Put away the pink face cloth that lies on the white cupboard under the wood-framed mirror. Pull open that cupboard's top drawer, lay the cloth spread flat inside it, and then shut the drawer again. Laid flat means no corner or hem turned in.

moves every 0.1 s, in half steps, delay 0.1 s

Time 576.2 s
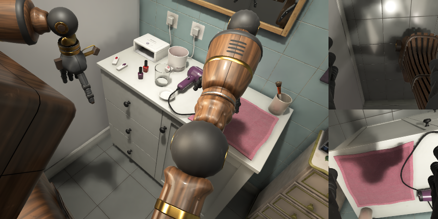C546 R556611374500600500431500573126t500425645i523574647m500574647r477574647e525576297 L438626387500600500569500428126t500576645i523426647m500426647r477426647e356566361

hold
R500496500e498498499 L500496500
R500486500e500488500 L500486500e500488500
R498474499e500474500 L498474499e500476500
R498462499e500468500 L498464499e500464500
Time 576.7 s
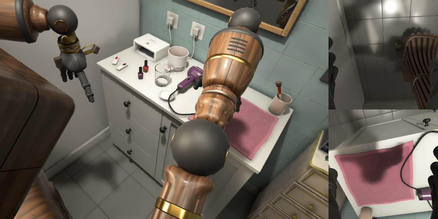C546 R556609374500600500431500573126t500425645i523574647m500574647r477574647e525575297 L438624387500600500569500428126t500576645i523426647m500426647r477426647e356565361

R498452499e503470503 L500454497e501452496
R500446500e505472504 L501444498e502442491
R500450500e503464503 L500446500e502444494
R500454500e500456500 L500454500e500456500
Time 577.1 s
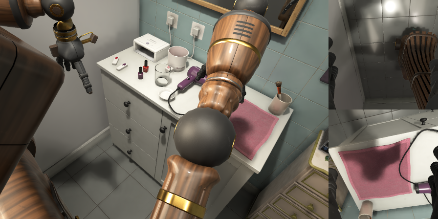C546 R556599374500600500431500573126t500425645i523574647m500574647r477574647e525568298 L438613387500600500569500428126t500576645i523426647m500426647r477426647e356555360

R500454500e500454500 L500456500e500458500
R500454500e500454500 L500456500e500456500
R500454500e500456500 L500454500e500454500
R502454501e500454500 L500456497e500458500
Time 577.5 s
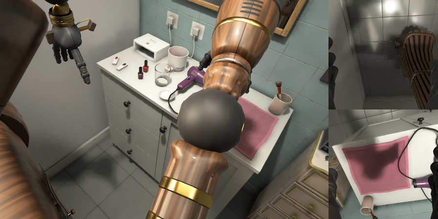C546 R556589374500600500431500573126t500425645i523574647m500574647r477574647e525558298 L438603387500600500569500428126t500576645i523426647m500426647r477426647e357544360

R500454500e500454500 L498456499e500458500
R500454500e500454500 L500456500e500456500
R500454500e500456500 L500454500e501454498
R500454500e500456500 L500452500e500454497
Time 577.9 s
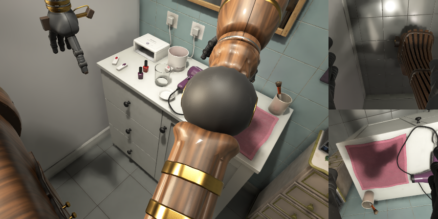C546 R556579374500600500431500573126t500425645i523574647m500574647r477574647e525548298 L438593387500600500569500428126t500576645i523426647m500426647r477426647e357535360

R500454500e500454500 L500454500e500458500
R500462500e497448497 L498462499e498466506
R500472500e494444495 L498474499e498478509
R500484500e495466496 L500486500e499488504
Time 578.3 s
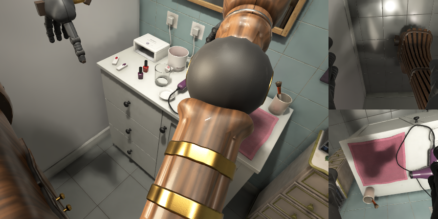C546 R556570374500600500431500573126t500425645i523574647m500574647r477574647e525538298 L438584387500600500569500428126t500576645i523426647m500426647r477426647e356526361

hold
R500500500
hold
hold
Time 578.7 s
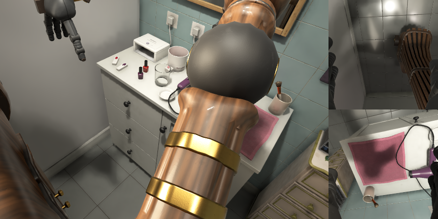C546 R556569374500600500431500572126t500425645i523574647m500574647r477574647e525534298 L438584388500600500569500428126t500576645i523426647m500426647r477426647e356524362

hold
R495494493 Li500498499r500498499
R495496496 Li500491496r500491496
R499498502 Li500483491r500483491
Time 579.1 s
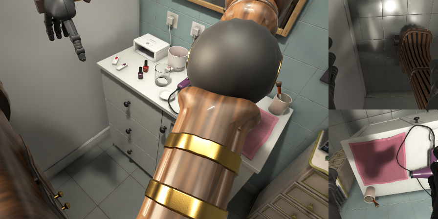C546 R556569373500600500431500573126t500425645i523574647m500574647r477574647e524533297 L438583387500600500569500427126t500576645i523425646m500426647r477425646e356525362

R502502504 Li500481489r500481489
Li500481487r500481487
R500496497 Li500486490r500486490
R498496496 Li500492494r500492494
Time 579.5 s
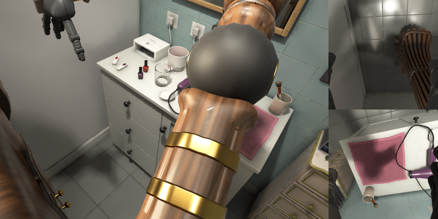C546 R556569374500600500431500572126t500425645i523574647m500574647r477574647e525534297 L438584388500600500569500428126t500576645i523403634m500426647r477403634e355526362

R501500498
Li500499499r500499499
R506508502502504507500e514522502 L506512508498494499500t500491500m500509500
R513518506510512519500e533534499 L516532519495484493500t500488500m500512500
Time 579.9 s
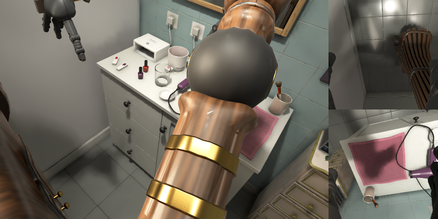C546 R556569374499600500431499573126t500425645i523574647m500574647r477574647e525535298 L438584388500600500569500428126t500575645i523398629m500426647r477398629e356524361

R522532508515522532500 L528552529494476489500t500489500m500511500
R529538509519528543500 L534566537491470487500t500491499m500511499
R535540509519530548500e556526477 L536574541489466485500t500493500m500511500
R537540503518532550500e564560478 L534576540490464484500t500493500m500511500
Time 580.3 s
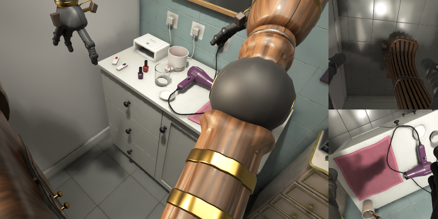C546 R560576376475596514448475582126t500425645i523574647m500574647r477574647e534543296 L444596394509599494581489443102t500562645i523397629m500442647r477397629e358530367

R538536493517534551500 L530576539492464482500t500494500m500512500
R543536484515534550500 L528576538491464479500t500493499m500512500
R548532475514532551500 L528576538491466479500t500493499m500512500
R549532465512532553500 L528576538493466481500t500492499m500511500
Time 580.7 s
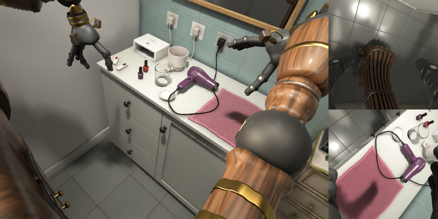C546 R569584375448578534484452586126t500425645i523574647m500574647r477574647e547560291 L452613403525596491591474468080t500554645i523397629m500456647r477397629e359545374

R550532451508532555500 L525576535494464479500t500491500m500505500
R551532438507528556500 L522574532494464476500t500491500m500505500e479644500
R546528426507526556500 L521574534494464476500t500490500
R539526412505524555500 L517572533494466476500t500491500e492552493
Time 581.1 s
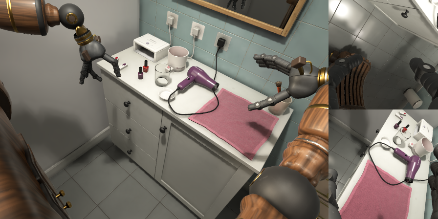C546 R580590365431550552525449582126t500425645i523574647m500574647r477574647e558582280 L457630411542590494590457495063t500545645i523397629m500464647r477397629e357564376

R538524398501518554500 L513570527495466475500t500499500m500502500e502484501
R534522390500514552500 L515566526497466476500t500492499i500503502m500515497r500503502e492540488
R523516391499508547500 L513564525497468476500t500497500i500501500m500500499r500501500
R505514396497504543500 L510566525497468473500t500492499i500501501m500507498r500501501
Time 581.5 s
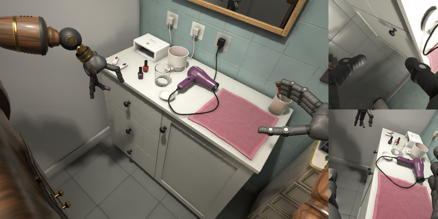C546 R588595343425522563554464576126t500425645i523574647m500574647r477574647e563604262 L461645417558581504579442519048t500539645i523399630m500473646r477399630e355574374

R495504408497500537500 L502564525498466475500t500498500i500498499m500493501r500498499
R491504418497496531500 L500562521499466473500
R492498430498496524500 L500556516499468473500
R492498448497496519500 L497554516499468473500
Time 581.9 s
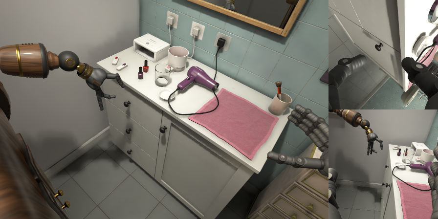C546 R587596323422504563561481577126t500425645i523574647m500574647r477574647e563617244 L462659423571568518559429537050t500535644i523397629m500468646r477397629e353594366

R495500472498496511500 L498552517500470476500
L497548516500472479500
L498532511499480486500
L497512503
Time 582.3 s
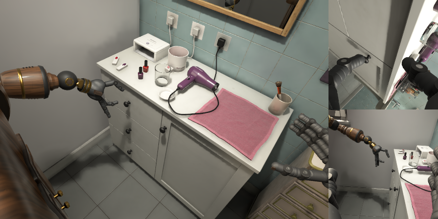C546 R586596318421499561561486578126t500425645i523574647m500574647r477574647e563620237 L461670426576556534537421548051t500535645i523397629m500467646r477397629e353610356

L498500499501498498500
L500500497
L501500498
hold
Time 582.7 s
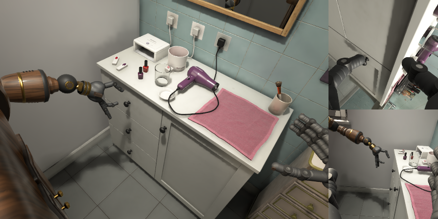C546 R586596318421499561561486578126t500425645i523574647m500574647r477574647e563620238 L461670427576554535535420549051t500535645i523397629m500467646r477397629e354613354

hold
L499500504500496497500
L497504513500492494500
L494510522501486490500
L494516529502480486500
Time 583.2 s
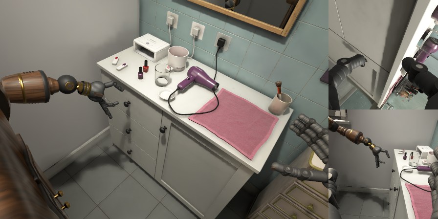C546 R586596318421499561561486578126t500425645i523574647m500574647r477574647e563620238 L461671428576553538532419550051t500535645i523397629m500467646r477397629e354614353

L491524532502476483500
L488528535503472481500
L487534534503468479500
L486542528502466476500
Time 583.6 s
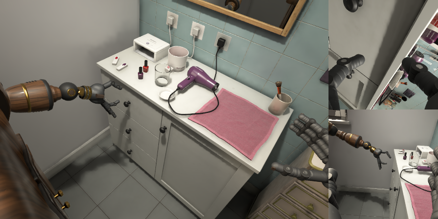C546 R586596318421499561561486578126t500425645i523574647m500574647r477574647e563620238 L459675435574543551513416552051t500535645i523397629m500467646r477397629e358623348

L486546522502466476500
L488550514501466477500
L490554505501468477500
L495556496500470479500
